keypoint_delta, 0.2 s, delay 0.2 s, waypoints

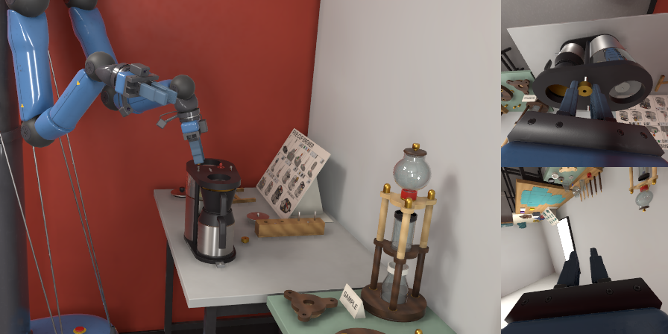R -181 236 1364, 82 21 -53, 54 0 84, 23. L -127 483 1745, 26 97 0, 0 0 100, 26. Base. Camera 781, 2 28 96, 100 -7 0

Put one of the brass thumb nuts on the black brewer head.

R499499499502502502502502503 L501515501498500476499500527 B500500500
